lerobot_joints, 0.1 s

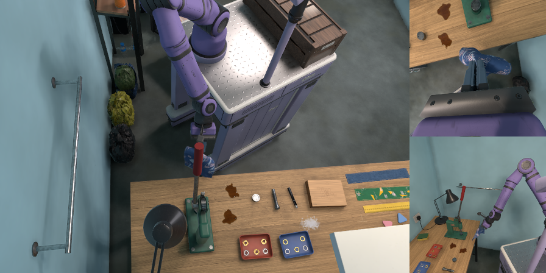R joints -16 42 45 132 -138 28 -62, 546 377 980, 29 50 -82, 87 -50 0, 2. Camera 914 768 2144, -31 -33 -89, -84 54 10
{"j1.pos": -16.3, "j2.pos": 42.0, "j3.pos": 44.6, "j4.pos": 131.8, "j5.pos": -137.5, "j6.pos": 28.4, "j7.pos": -61.7, "grip.pos": 2}

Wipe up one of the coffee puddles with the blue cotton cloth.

{"j1.pos": -20.3, "j2.pos": 43.5, "j3.pos": 46.5, "j4.pos": 135.0, "j5.pos": -137.4, "j6.pos": 34.7, "j7.pos": -57.7, "grip.pos": 6}
